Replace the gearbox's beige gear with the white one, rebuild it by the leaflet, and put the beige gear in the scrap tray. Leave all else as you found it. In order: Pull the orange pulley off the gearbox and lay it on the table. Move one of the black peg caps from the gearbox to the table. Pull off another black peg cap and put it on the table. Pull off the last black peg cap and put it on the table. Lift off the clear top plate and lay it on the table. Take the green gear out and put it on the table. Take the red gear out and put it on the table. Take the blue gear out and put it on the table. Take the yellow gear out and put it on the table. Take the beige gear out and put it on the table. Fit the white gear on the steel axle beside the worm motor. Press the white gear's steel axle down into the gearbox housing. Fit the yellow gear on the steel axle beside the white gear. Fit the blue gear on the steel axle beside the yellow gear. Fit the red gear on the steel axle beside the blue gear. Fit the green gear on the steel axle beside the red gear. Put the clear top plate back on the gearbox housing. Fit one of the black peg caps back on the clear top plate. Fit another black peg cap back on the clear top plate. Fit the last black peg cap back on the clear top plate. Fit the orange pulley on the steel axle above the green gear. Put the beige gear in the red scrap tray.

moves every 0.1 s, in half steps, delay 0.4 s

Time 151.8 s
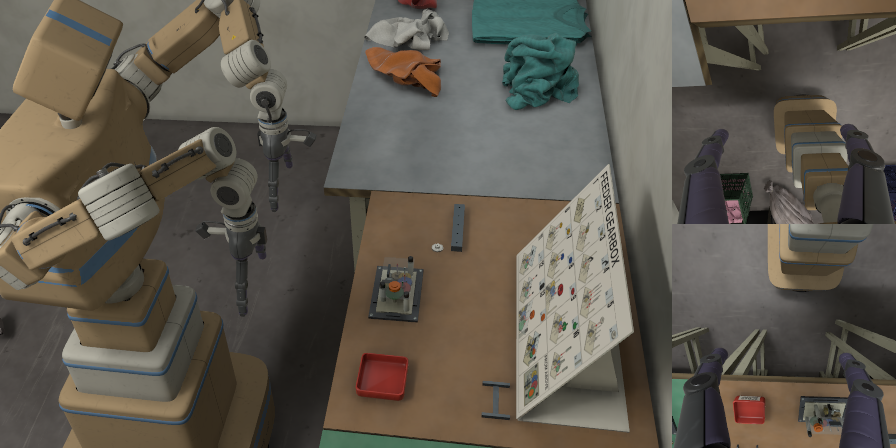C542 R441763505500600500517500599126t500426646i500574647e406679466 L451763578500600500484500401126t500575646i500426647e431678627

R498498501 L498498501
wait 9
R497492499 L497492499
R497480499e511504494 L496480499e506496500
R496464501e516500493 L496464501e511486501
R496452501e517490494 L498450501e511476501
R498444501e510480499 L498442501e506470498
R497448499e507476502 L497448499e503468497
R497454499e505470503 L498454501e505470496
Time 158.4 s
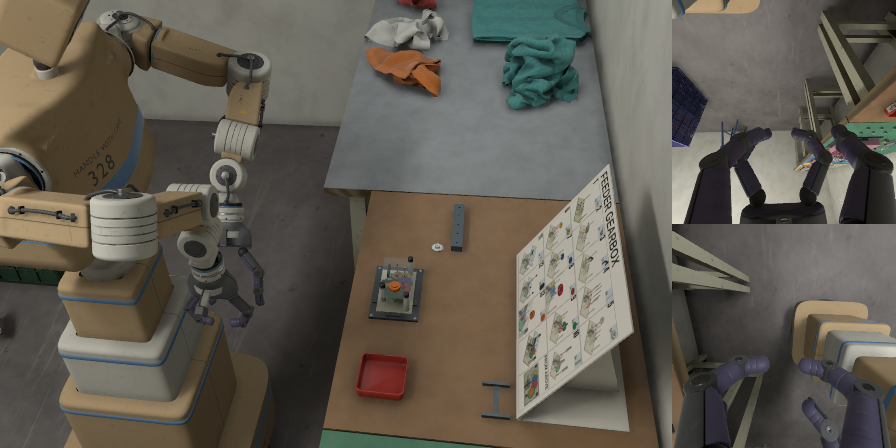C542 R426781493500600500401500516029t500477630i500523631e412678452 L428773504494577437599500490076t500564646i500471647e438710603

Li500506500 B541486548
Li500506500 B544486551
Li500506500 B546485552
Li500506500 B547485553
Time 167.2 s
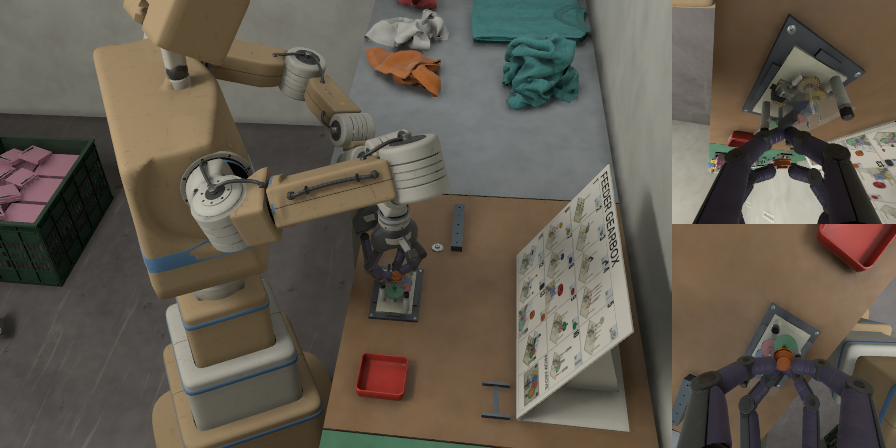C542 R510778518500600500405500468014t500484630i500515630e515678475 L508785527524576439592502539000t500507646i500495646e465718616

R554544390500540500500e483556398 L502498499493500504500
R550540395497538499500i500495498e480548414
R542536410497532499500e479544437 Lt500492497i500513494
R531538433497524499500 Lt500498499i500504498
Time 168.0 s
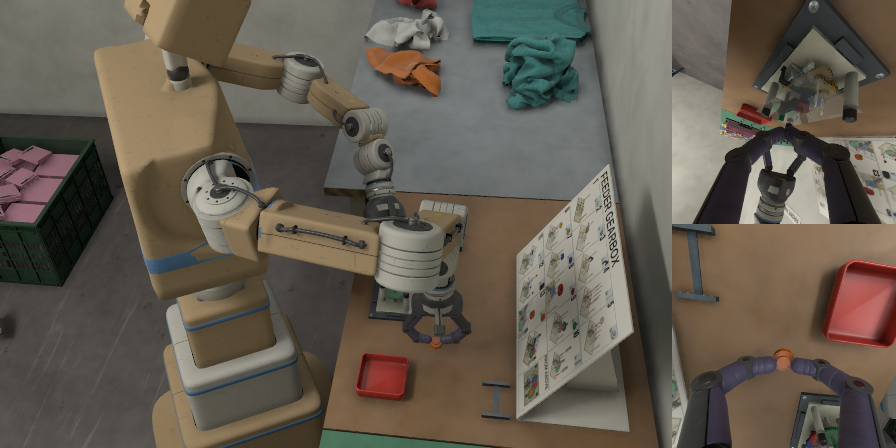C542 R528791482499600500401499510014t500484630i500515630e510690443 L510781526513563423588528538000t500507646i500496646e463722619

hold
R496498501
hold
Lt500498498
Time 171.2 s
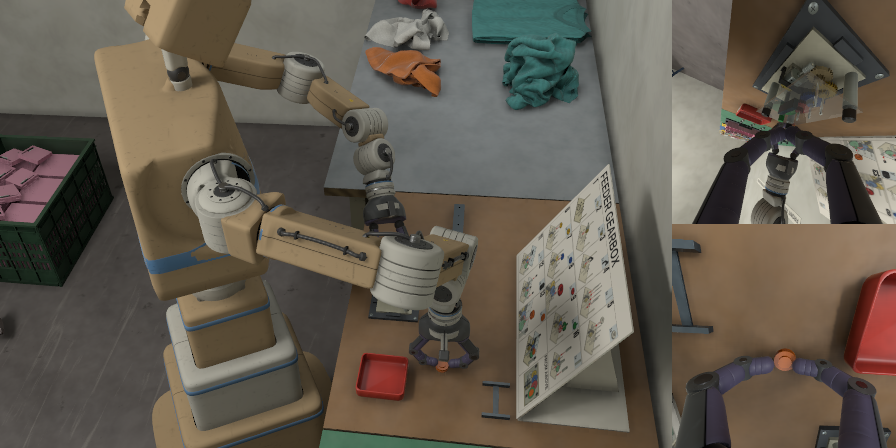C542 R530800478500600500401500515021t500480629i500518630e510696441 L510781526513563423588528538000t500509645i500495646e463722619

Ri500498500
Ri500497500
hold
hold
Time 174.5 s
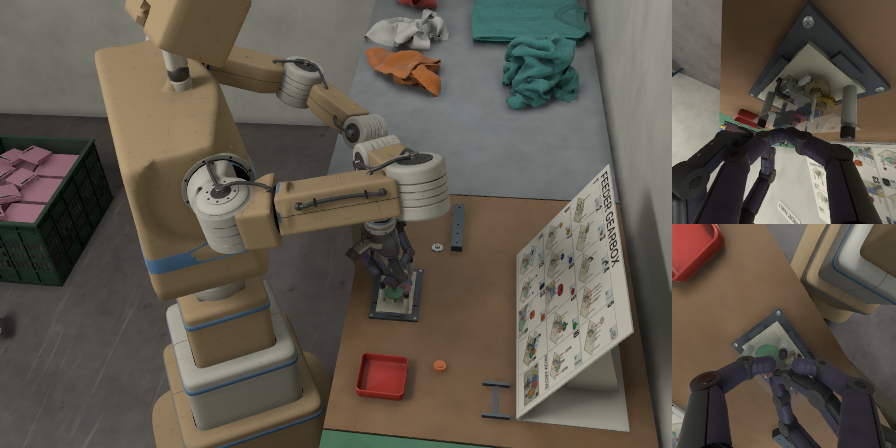C542 R503785522500600500433500574015t500483630i500516630e516689478 L510785526513563423588528538000t500507644i500496645e462724617

Li500500501
Lt500502502i500501500
Lt500503501i500503498
Lt500499499i500510495
Lt500494497i500515492
Li500515492
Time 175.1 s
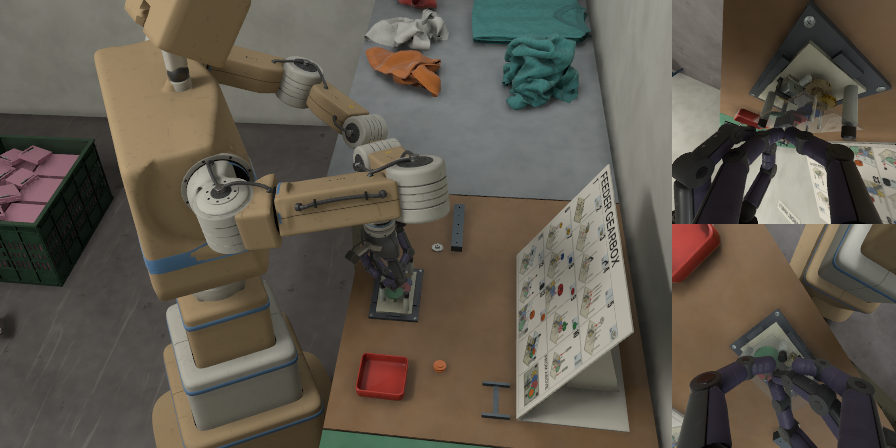C542 R503785522500600500433500575016t500483630i500516630e516689478 L510785526513563423588528537000t500508644i500493647e462724617

Lt500497498i500510495
Lt500503501i500502500
Li500501500
Li500501499
Lt500498499i500507496
L497506503t500494497i500513492
L496512501i500513493
L496516501t500497499i500510495
R498498501 L494520502t500497498i500512494
Lt500498499i500512494
Li500512494
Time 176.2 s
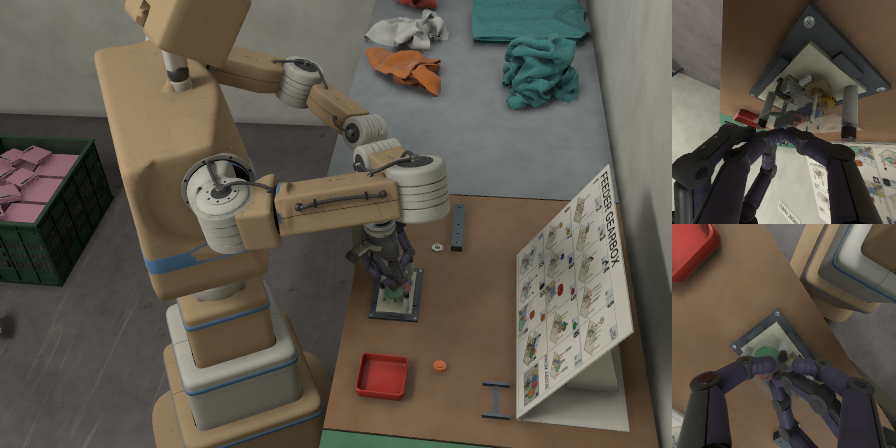C542 R503785522500600500433500575016t500483630i500516630e516689478 L510785526513563423588528537000t500508643i500496645e462724617

Lt500499500i500511494
Lt500499500
L490518503t500501500i500510495
R498500501 L490520503i500510495
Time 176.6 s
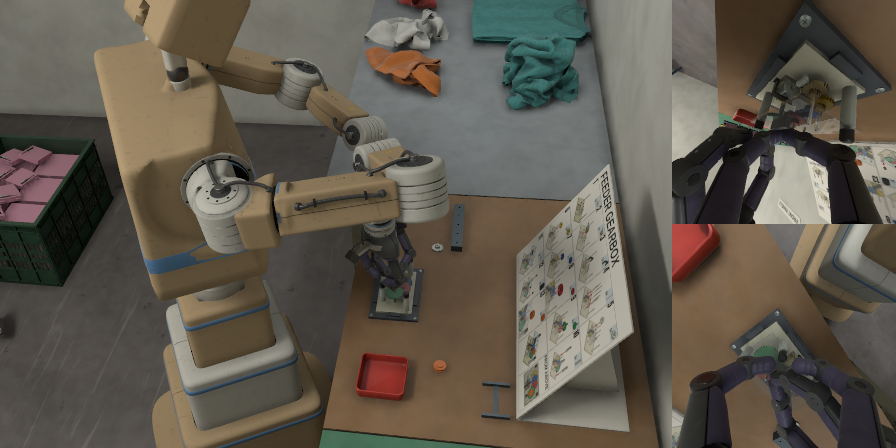C542 R503785522500600500433500575016t500483630i500516630e516689478 L510786526513562423589527537000t500506641i500495645e462725617

R500508500 L491524505
R499514498 L493528504t500500501i500511495
R499514498 L493530504t500499501i500512495
R498510501 Lt500499502i500513495
L491532505t500498502
Li500514495
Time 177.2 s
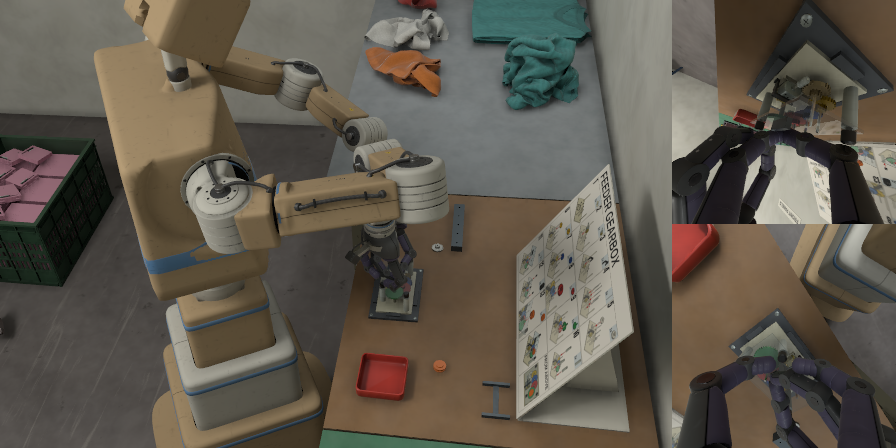C542 R503786522500600500433500575016t500483630i500516630e516690478 L510786526513562422589527537000t500506639i500495644e462725617

Rt500504499i500498500 Li500515495
Rt500506499i500495500 Lt500499502i500516494
Rt500503500 Lt500498502
Rt500499500i500495500 Li500517494
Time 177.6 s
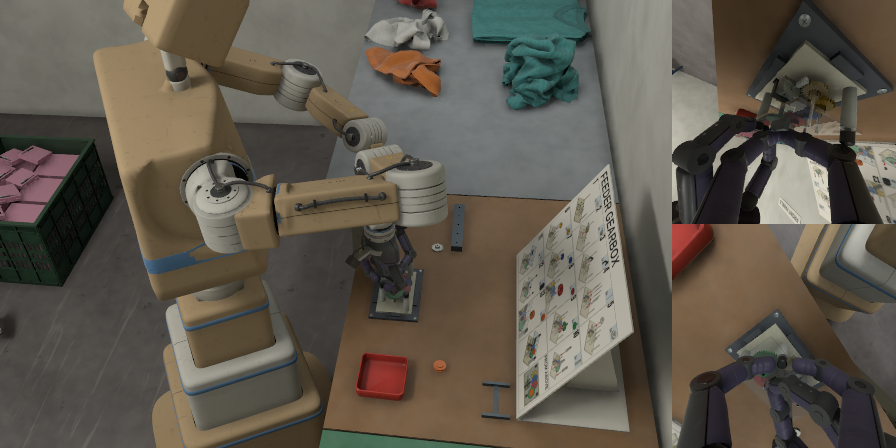C542 R503789522500600500433500575016t500483630i500516630e516692478 L510786526513561422589528537000t500504640i500494644e462725616

Ri500495500 Li500517494
Ri500495500 Li500517494
R499498498t500505497i500495497 Lt500498501i500518493
Rt500511494i500488491
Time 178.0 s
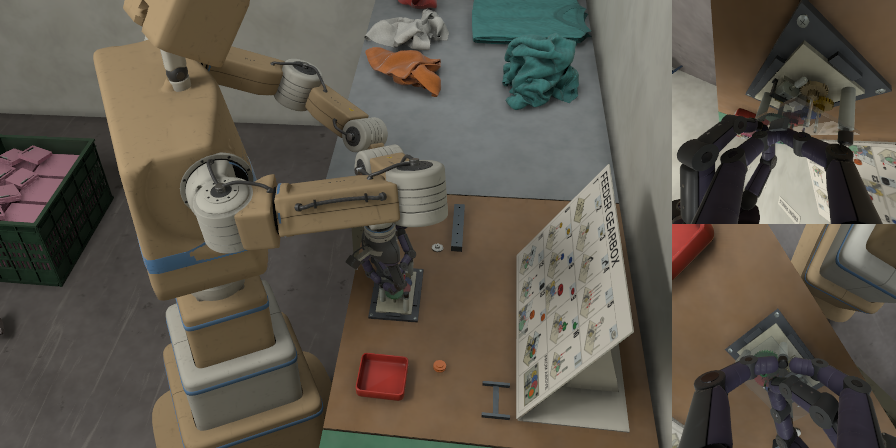C542 R503789522500600500433500575009t500486630i500512630e517692478 L511786526514561422589528537000t500503640i500493645e462725617

Rt500515490i500481485
Rt500514491i500480485
Rt500515491i500478484
hold
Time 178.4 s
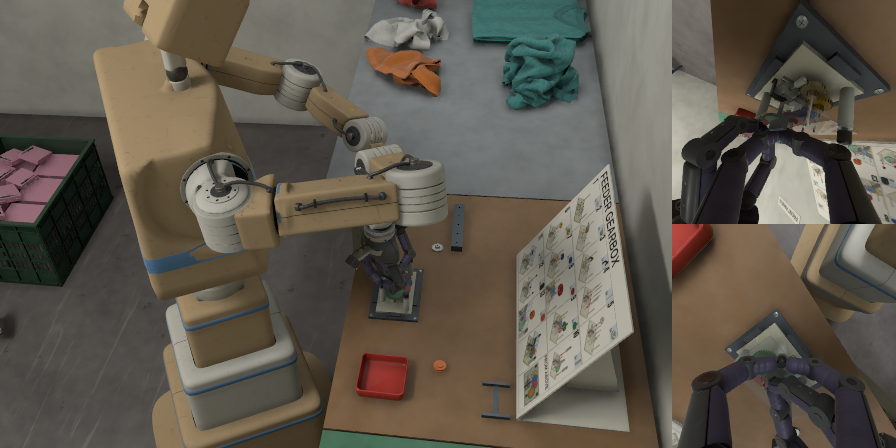C542 R503789522500600500433500575006t500486630i500509630e517692478 L511786526514561422589528537000t500502641i500493646e462725617

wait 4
R499500496
hold
hold
R499496496
R499492496
R499488496
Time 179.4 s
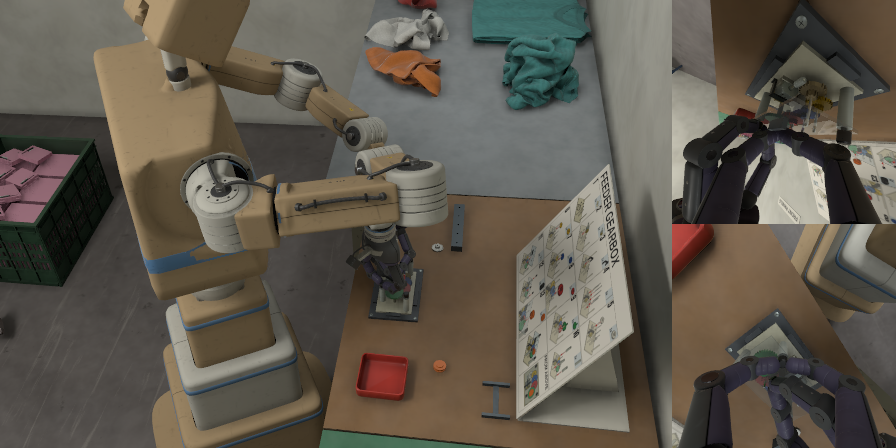C542 R503789522500600500433500575005t500488629i500509630e517692478 L511786526514561422589528537000t500502641i500492646e462725617

R499486496
Rt500513491i500477481
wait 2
R499490498
R499486498t500512491i500479483
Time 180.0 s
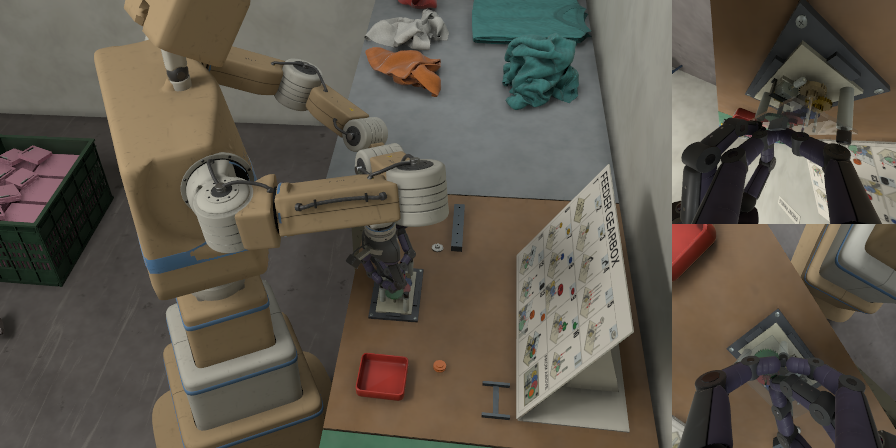C542 R503788521500600500433500575005t500488630i500510631e517691477 L511786526514561422589528537000t500502641i500492646e462725617

R499484498t500511492i500481485
R499488498t500511493i500482487
R499488498t500510493i500483487
R499490498i500483488
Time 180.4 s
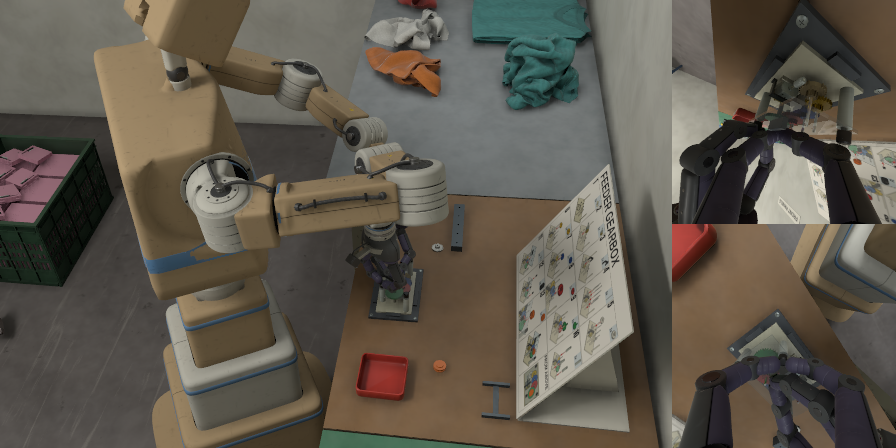C542 R503787521500600500433500575004t500488631i500509631e517691477 L511786526514561422589528537000t500502641i500492646e462725617

R498492501i500484488
R498496501t500509494
Ri500484489
R499498498
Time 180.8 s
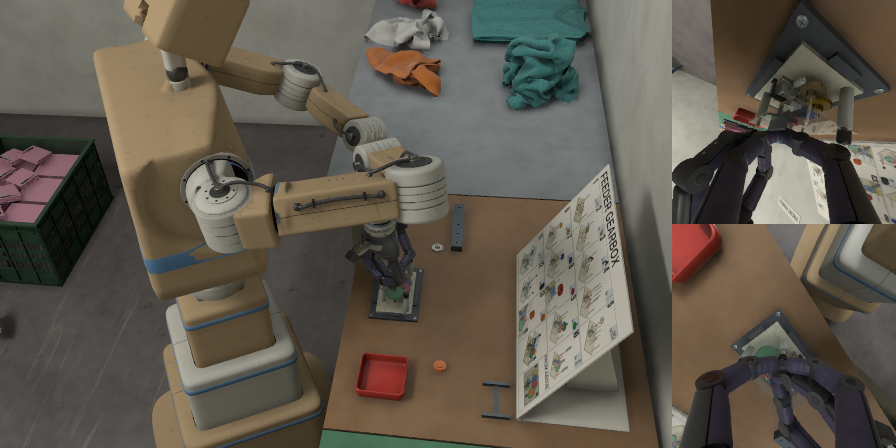C542 R503785521501600500433500575004t500488631i500509631e516689477 L511786526514561422589528537000t500502641i500492646e462725617

R499494498i500485489 L488530502
R500480494501498502500i500486490 L488518502t500501502i500513495
R501466489500494500500t500508495 L488502502t500506503i500504498
R501466472500488500500i500487491 L489486499508492504500t500509504i500497500
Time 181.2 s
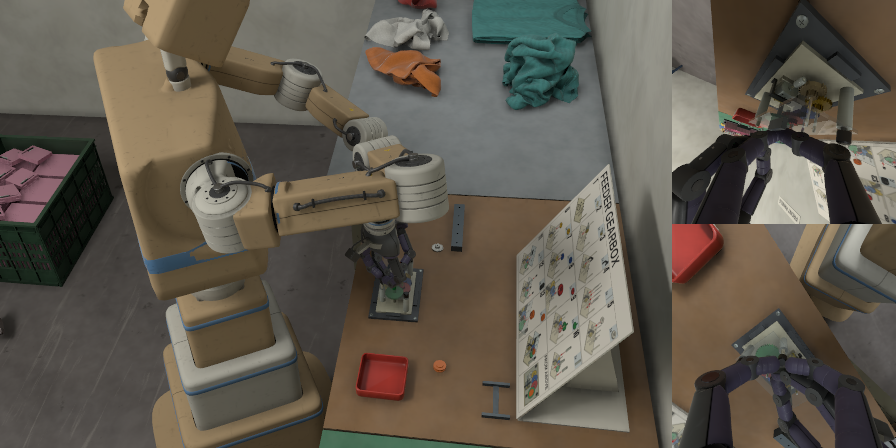C542 R503784521501600500433500575004t500487631i500509631e516689477 L511786526513561422589528537000t500502641i500492646e462725617

R506476454498482501500e499476452 L492470501509480501500t500509504i500497500
R522498438498472501500e497488440 L496466506513464500500t500508504i500497500
R545518431500462500500 L497472511517452501500t500502501
R566538426500452500500t500507495 L501486515518446503500
